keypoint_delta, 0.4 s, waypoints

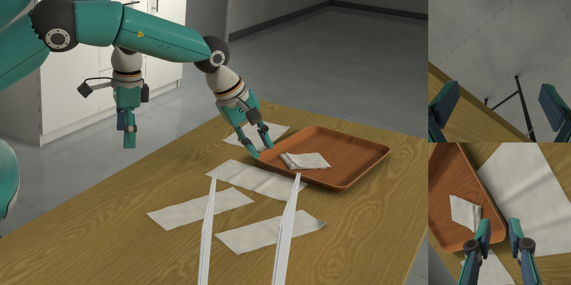R 132 477 1146, 50 85 17, -78 53 -33, 24. L -162 524 1247, 0 100 0, -28 0 96, 96. Camera 1280, 3 38 92, 100 -7 0

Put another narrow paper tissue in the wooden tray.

R472487424438540492427517472 L500500500500500500500500500
